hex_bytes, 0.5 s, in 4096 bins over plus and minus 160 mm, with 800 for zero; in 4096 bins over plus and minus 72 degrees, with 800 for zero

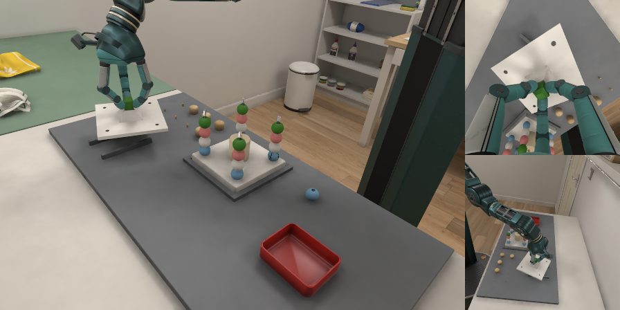R -217 312 666, 0 100 0, 64 -1 77, 16, tips 0 -18 151, 12 7 151, -15 9 151. Base. Camera 429, 3 56 83, 100 -5 0

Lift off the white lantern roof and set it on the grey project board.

7FC807921800800800FE18008017FC80E8078058007F3800800800800
